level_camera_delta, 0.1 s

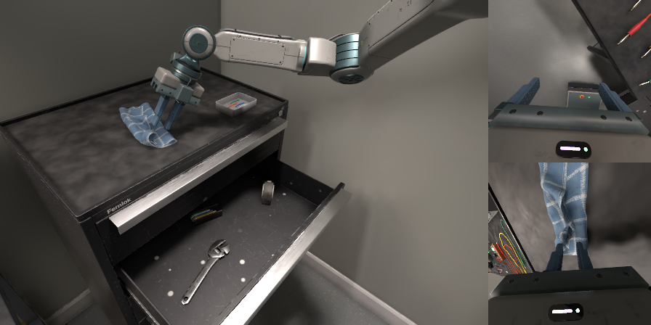R -186 361 613, -45 85 -26, 72 52 45, 24. L -279 372 -146, 0 100 0, -7 0 100, 110. Camera 715, 3 61 79, 100 -5 0

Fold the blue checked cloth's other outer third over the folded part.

R500498494491492519500 L500500500500500500500
